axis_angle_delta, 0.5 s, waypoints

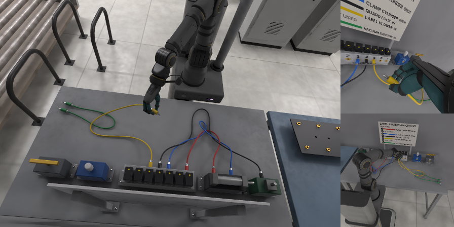R 414 -196 197, 21 22 -95, 72 -69 0, 10, tips 12 28 104, 21 51 105, 6 52 105. Base. Camera 805 -171 825, -52 6 -85, -7 99 11

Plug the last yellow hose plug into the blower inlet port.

position: 5.9 2.8 1.5; rotation: 0.06 -0.09 -0.99 23.5; gripper: 0.0; thumb: 0.3 1.9 -0.8; index: -0.2 -1.0 -0.4; middle: -0.1 -0.9 -0.4
base: 0.0 0.0 0.0
